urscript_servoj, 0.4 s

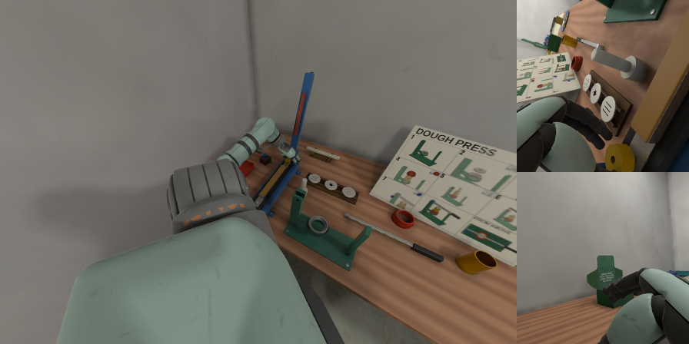R joints -17 41 7 119 58 -14 42, 431 -346 193, 64 60 -47, 76 -48 43, 81, tips 13 -10 103, 18 89 104, 3 90 105. L joints -3 46 30 82 107 -93 -67, 369 563 84, 30 19 -93, -52 86 1, 33, tips 7 -14 105, 18 -59 105, 3 -59 105. Torso joints 297. Base. Head 68 46. Camera 60 78 644, 20 64 -74, 93 -37 -7
servoj([-0.3047, 0.7139, 0.1275, 2.0738, 1.0103, -0.2501, 0.7395]) # right
rq_move(0) # right
set_thumb([0.013, -0.010, 0.103]) # right
set_index([0.018, 0.089, 0.104]) # right
set_middle([0.003, 0.090, 0.105]) # right
servoj([-0.0477, 0.8017, 0.5169, 1.4281, 1.8738, -1.6241, -1.1648]) # left
rq_move(152) # left
set_thumb([0.007, -0.014, 0.105]) # left
set_index([0.018, -0.059, 0.105]) # left
set_middle([0.003, -0.059, 0.105]) # left
set_torso([0.297])
set_base([0.000, 0.000, 0.0000])
set_head([1.1936, 0.8082])

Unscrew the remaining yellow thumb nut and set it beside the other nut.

servoj([-0.0133, 0.8589, 0.5019, 1.2867, 2.0399, -1.7735, -1.3345]) # left
rq_move(182) # left
set_thumb([0.012, -0.019, 0.105]) # left
set_index([0.018, -0.054, 0.105]) # left
set_middle([0.003, -0.054, 0.105]) # left
set_base([0.000, 0.000, 0.0001])
set_head([1.1923, 0.8080])
